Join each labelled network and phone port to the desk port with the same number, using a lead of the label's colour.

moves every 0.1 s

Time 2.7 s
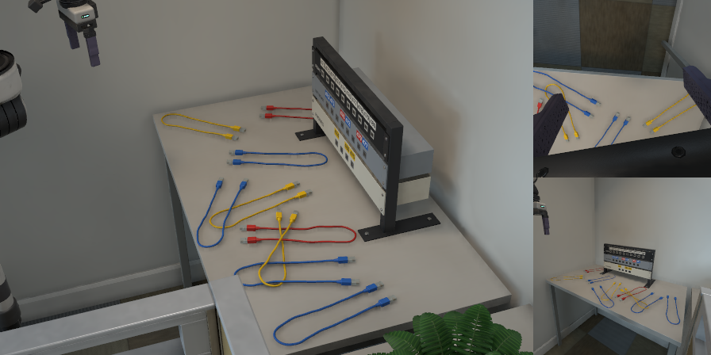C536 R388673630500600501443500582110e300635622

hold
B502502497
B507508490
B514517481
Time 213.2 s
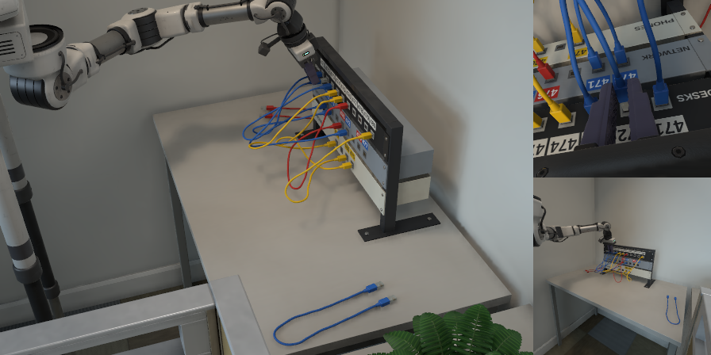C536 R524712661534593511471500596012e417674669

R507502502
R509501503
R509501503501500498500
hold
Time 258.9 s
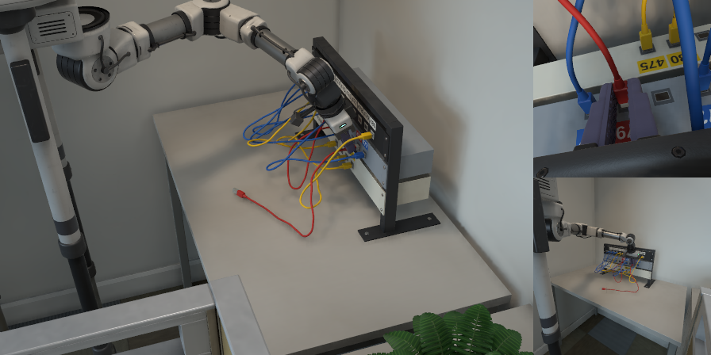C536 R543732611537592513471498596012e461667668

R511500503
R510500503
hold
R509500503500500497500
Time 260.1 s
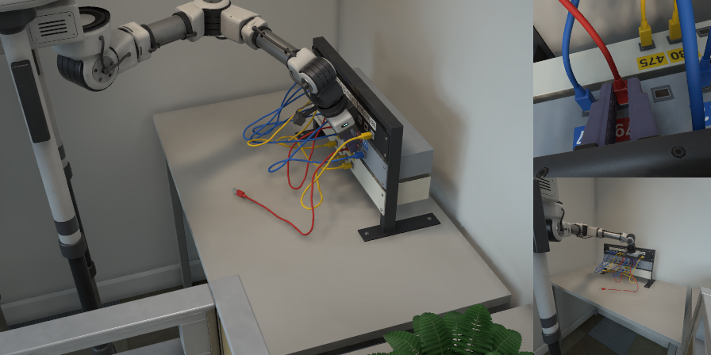C536 R545732611537592513471498596012e461667668

hold
hold
R500500500500500500512
hold
hold
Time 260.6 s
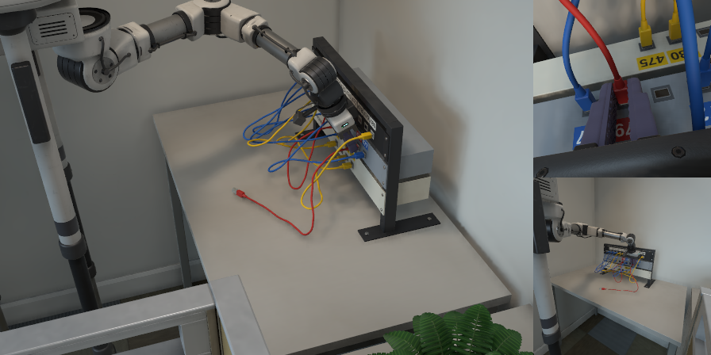C536 R545732611537592513471498596012e461666668

hold
hold
hold
R499498500
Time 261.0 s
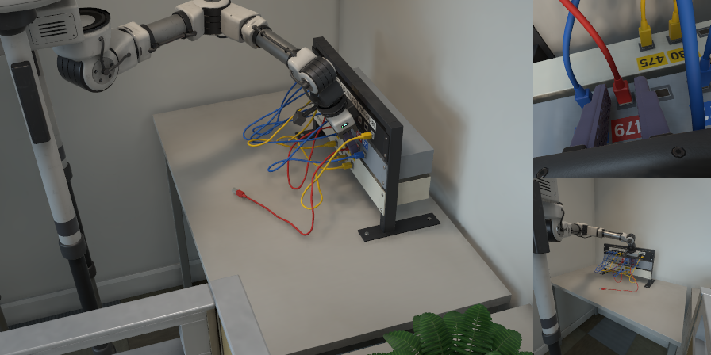C536 R545731611537592513471498596024e461666668

R494488498
R489476496500500499504
R483469494500499499500
R476468492500498499500e492480506
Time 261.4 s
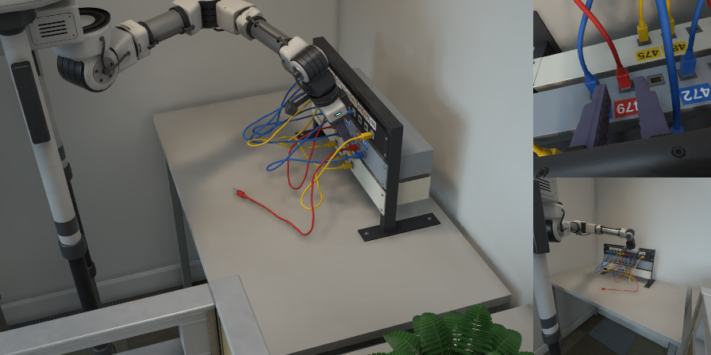C536 R539722609538592513470499595027e459662670

R467466489500497498500e489478508
R459464486500496497500e488476507
R456464485500496497500e489477505
R458466486501496498500e491478503
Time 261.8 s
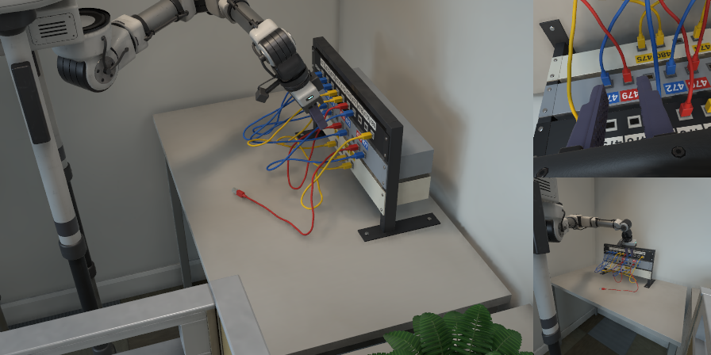C536 R522707603541590515465500594028e454653673

R466472489501496498500e494482501
R475480491e496486500
R486489495
R495496498500499500500
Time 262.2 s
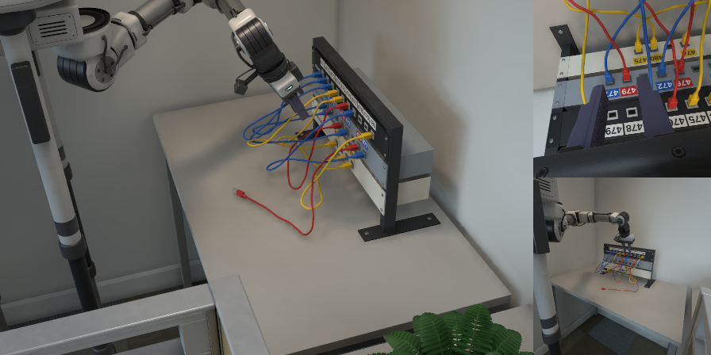C536 R513700600542589517463500593028e452647673

hold
R501501500500500500500
hold
R501499500500501500500
R503497497501503498500
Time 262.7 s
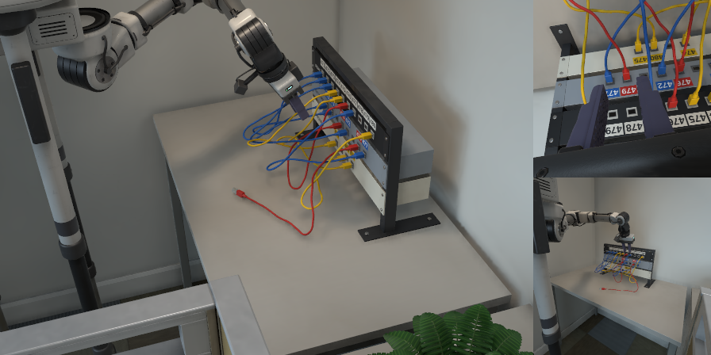C536 R514700600542589517463500593028e452647673

R505494494502506496500
R508491490503509493500
R512487486504512491500e504499496
R514483482506516489500e505498495
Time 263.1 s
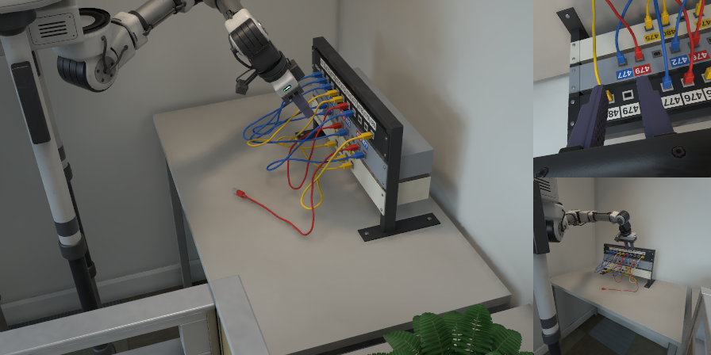C536 R518695596554583515477498597028e453646672

R515478478508519486500e506498494
R515472473510521483500e507496493
R514467468511523481500e507496492
R513464463512526479500e506495492
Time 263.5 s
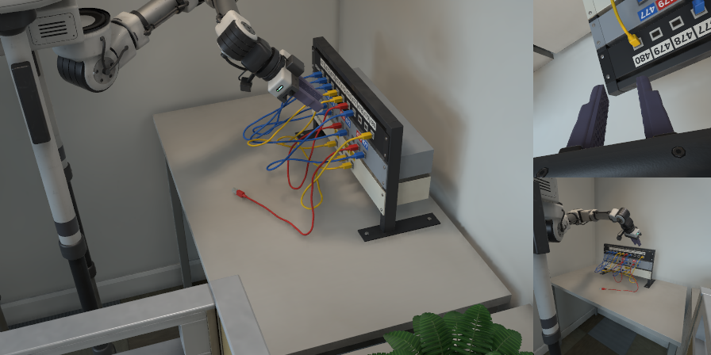C536 R524683584575566505506485599028e456644669

R513465461512528477500e502494496
R512470460512530477500e498493500
R508478462512530478500e495493502
R502484463512531478500e492493504
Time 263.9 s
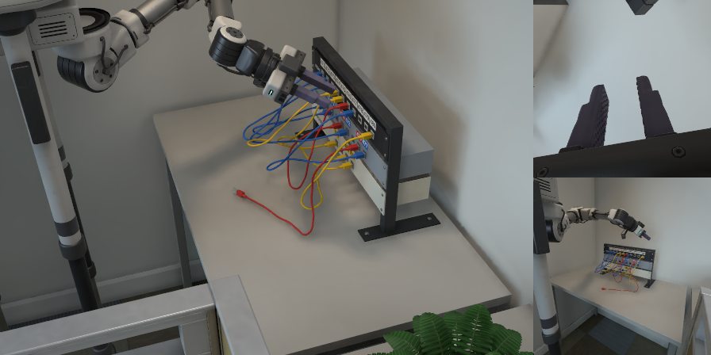C536 R528672567589540479537461584028e456641667

R496489464511531479500e490495507
R493494467507530482500e490501509
R491501470501528487500e492509511
R489507474497527492500e493517513
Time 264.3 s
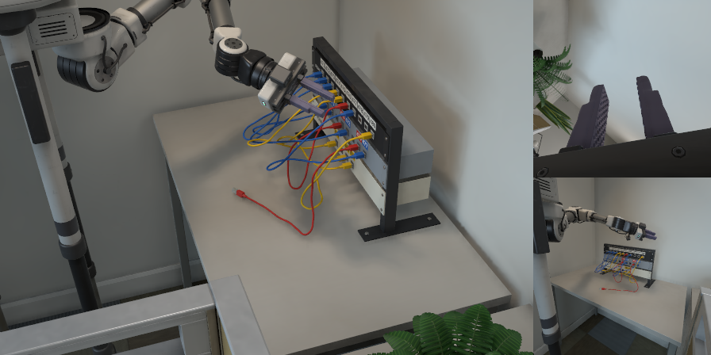C536 R525670554581523446556444561028e453641671

R484513478496527495500e493521512
R478519482497527496500e492521513
R471526486500528497500e491520513
R464532489503529498500e492520511
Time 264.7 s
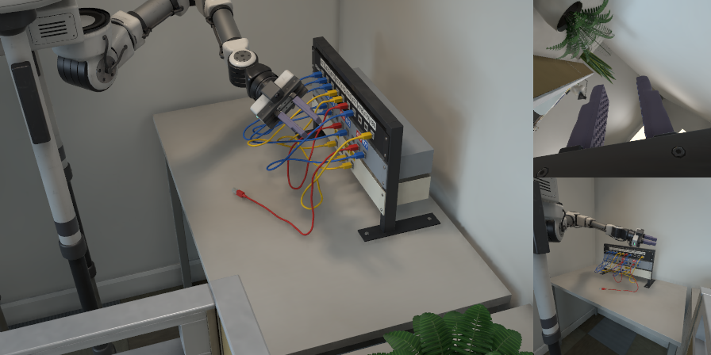C536 R515679546555518418573441536028e450649676

R457535492508530496500
R451536495513532492500
R448539501517534488500e495504504
R447543509519534487500e495502504
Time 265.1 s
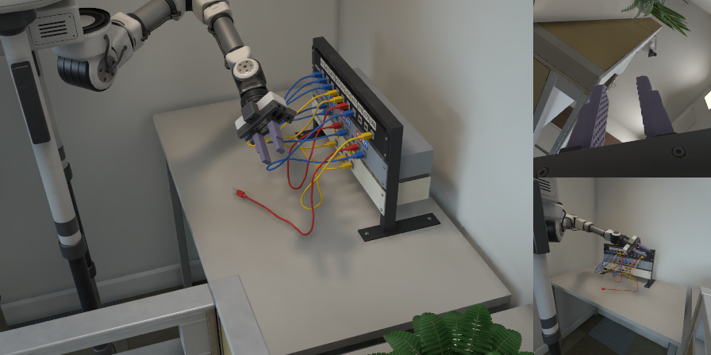C536 R495694545517531407570430489028e447654679

R449547518521533488500e496500503
R452547526522534487500e497494502
R456544534524537482500e500487497
R461539541525541477500e501479495
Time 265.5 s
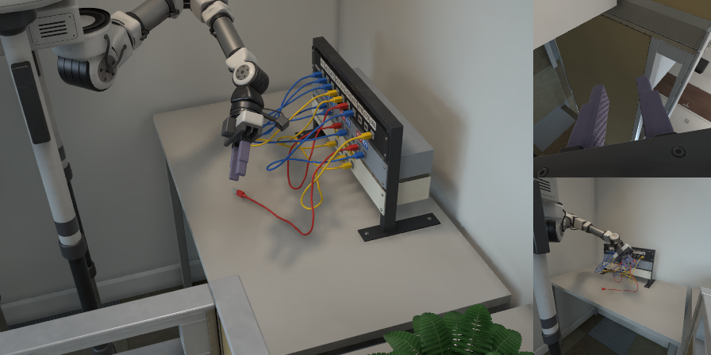C536 R476713557483560422535430438028e446652679

R469534548525542477500e502475492
R478528553524542479500e502474491
R486522556523540483500e502476491
R493516556523536486500e502478491
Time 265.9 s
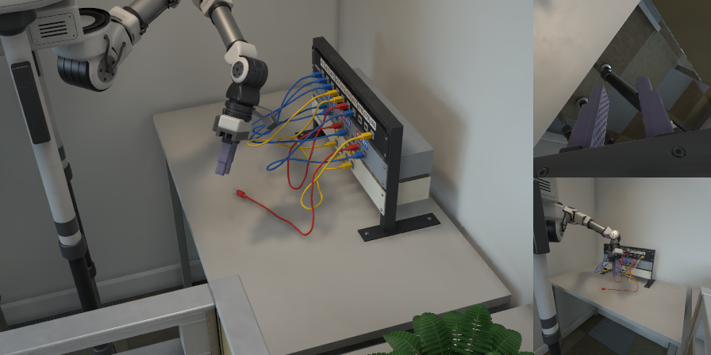C536 R467724579470587462474454415028e446643677

R498510555522533488500e501479491
R502504552521530491500e501480491
R505499547519526493500e501482490
R508496541517522495500e501485492
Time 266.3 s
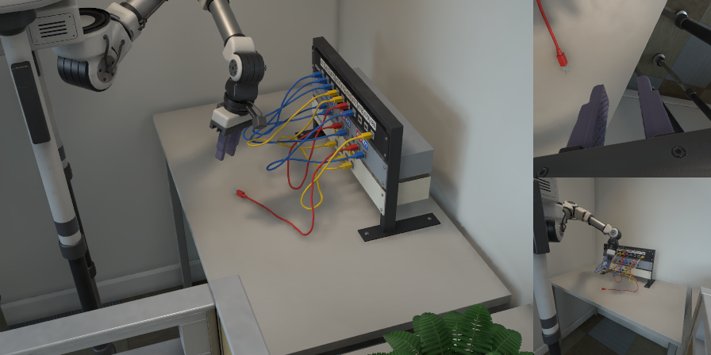C536 R468726599474597500437483424028e446635674

R508494536515519497500e501488493
R507493530513515498500e501490494
R506493523511512498500e500492495
R505494516508508498500e500494496
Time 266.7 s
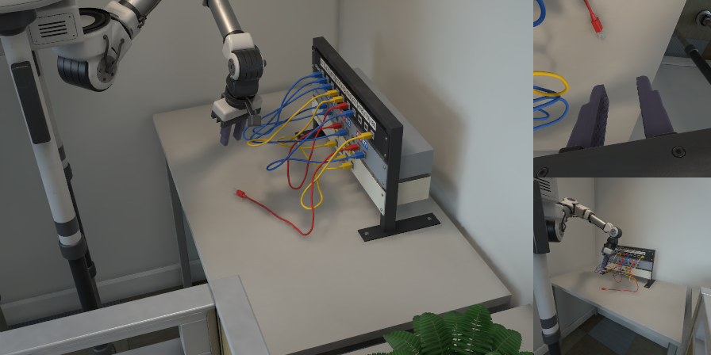C536 R471723611479595522422498437028e446631672

R503496510505505499500e501496496
R501498505e500498499
R500500502501501500500
R500500500
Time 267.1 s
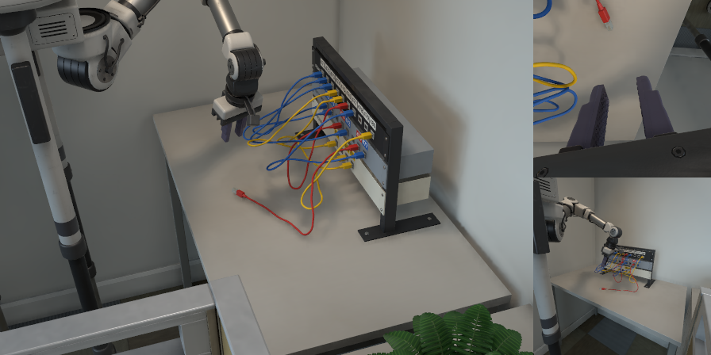C536 R472723613481595526420500440028e445630671

hold
hold
R501509500e505514503
R503523500500499500500e510532508
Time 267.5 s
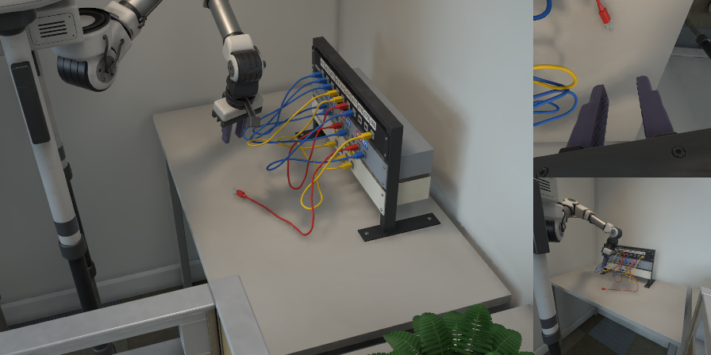C536 R472725613480595526420500440028e446632672

R505535500500498500500e514536506
R505538501500498500500
R505538501500498500500
R505538501500498500500
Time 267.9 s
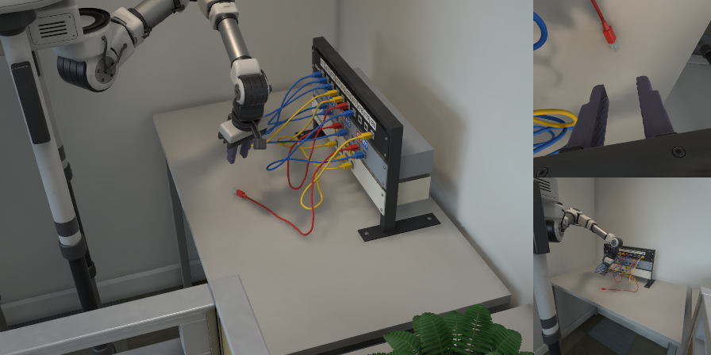C536 R474741613479594525422500437028e452645673

R505536501500498500500
R504532501500498500500
R502522500
R501510500
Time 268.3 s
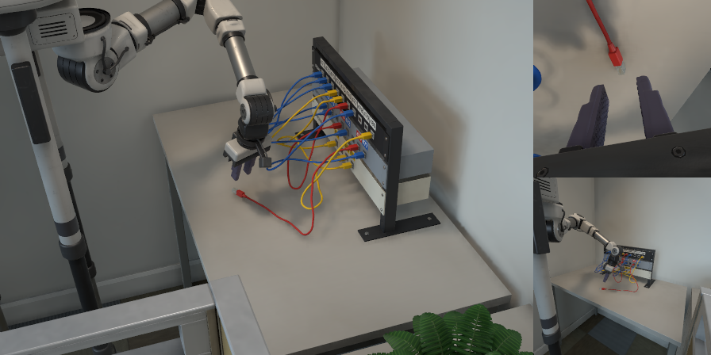C536 R476752614478594525424500435028e456653671

hold
hold
R500501500
R500508501504499503500
R500516503508497507500
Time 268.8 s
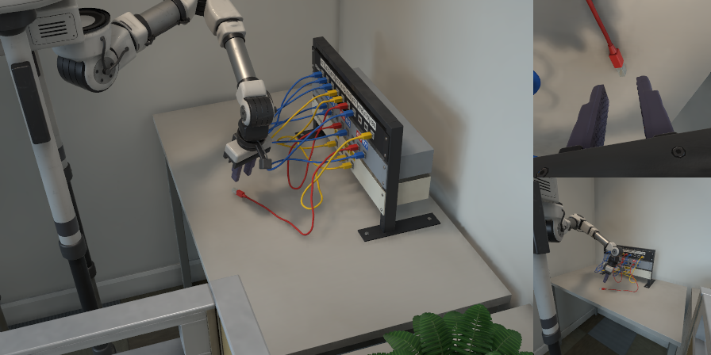C536 R476753614477594527424500435028e457654670

R500523504511496509500
R500525504511496510500
R499524503510497509500
R499521503507498506500
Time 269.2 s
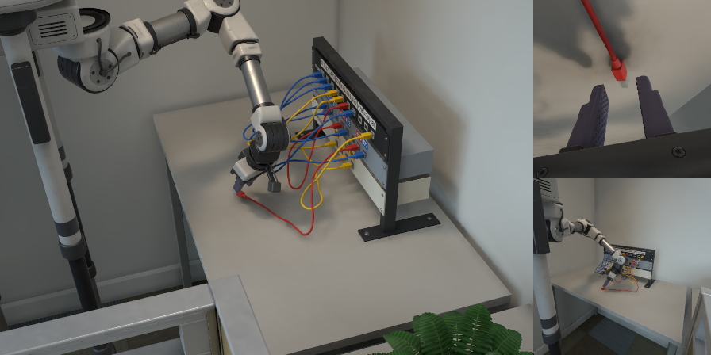C536 R476763616463585538428500431028e467663661

R499519502504498503500
R499517501
R500511500
R500504500
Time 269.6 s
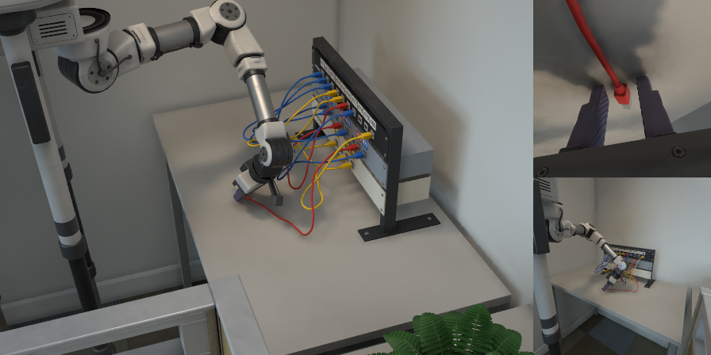C536 R475770616460582541429500429028e469668658

R500501500500501500500
hold
R500501500500500501500
R500501500502500503500
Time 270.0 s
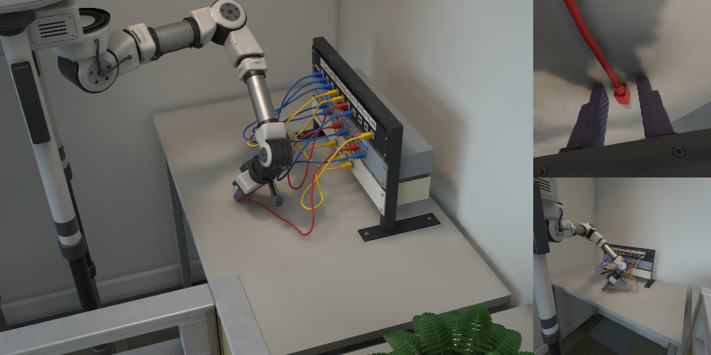C536 R475770616460582541429501430028e469668658

R501501500505500506500
R501501500506500507500
R501502500506501507500
R500502500506501507500
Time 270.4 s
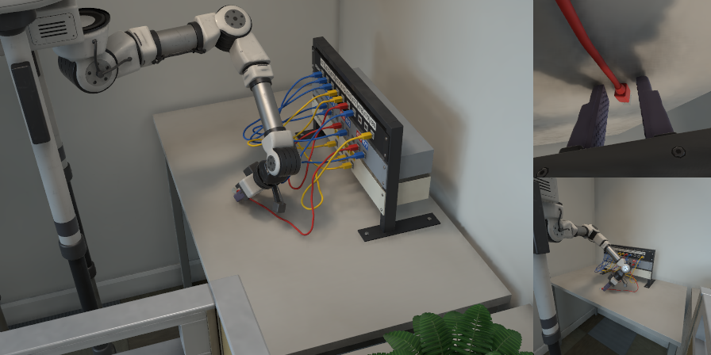C536 R476769616453574548429500430028e473671652

R500502500506501507500
R500502501504500504500
hold
R500503501
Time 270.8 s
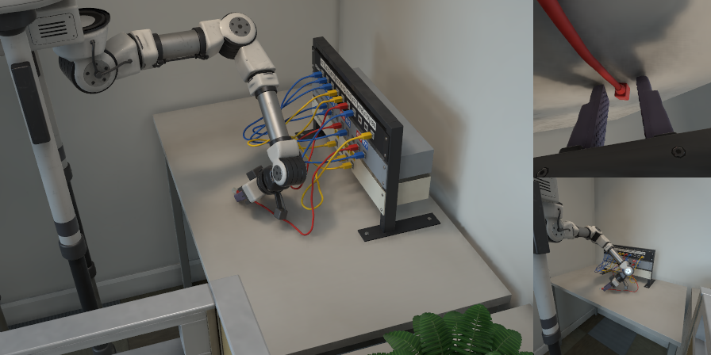C536 R476769616449568553429500430028e475673648

hold
R500503501499500500472
hold
hold
hold
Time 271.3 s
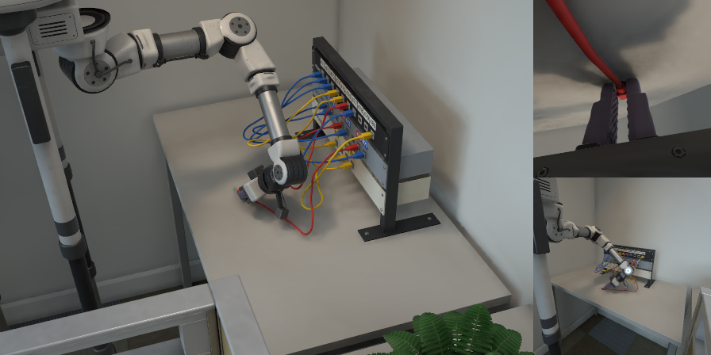C536 R476769617449568553429501430010e475673648

hold
hold
hold
hold
R493490497495496498500
